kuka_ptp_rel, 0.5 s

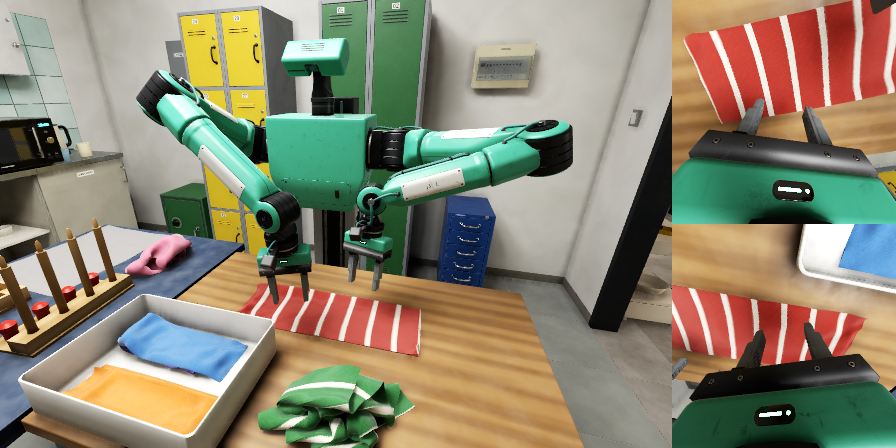R joints 114 1 -128 95 -60 51 56, 520 70 87, -4 6 -100, 33 -94 -7, 58. L joints 106 55 -121 139 73 -68 66, 406 217 84, 15 -5 -99, -34 -94 -1, 58. Torso joints 595. Base. Camera 1081 338 516, -89 -25 -38, -27 96 0

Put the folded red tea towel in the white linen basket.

R: PTP_REL {A1 -5.02, A2 -8.89, A3 0.47, A4 -9.98, A5 0.03, A6 4.01, A7 16.78}
L: PTP_REL {A1 -8.26, A2 -13.98, A3 2.78, A4 0.29, A5 -10.90, A6 -6.03, A7 33.00}
SET_torso({t1 -0.9})
